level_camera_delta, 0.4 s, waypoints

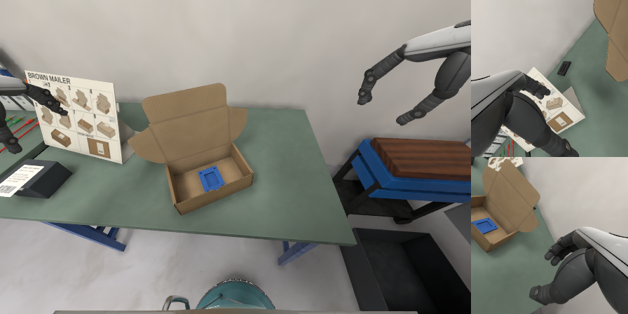R 262 147 248, -5 100 7, -57 -9 82, 51, tips 15 14 125, 21 80 126, 4 80 126. L -417 208 270, -13 99 10, -9 9 -99, 96, tips 15 13 123, 21 -102 125, 4 -106 125. Base. Head 0 49. Camera 1301, 0 75 66, 100 0 0

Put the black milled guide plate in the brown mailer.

R500500500500500500499t499501500i500500500m500499500 L500500500t500501499i500496498m500500500 B500509480
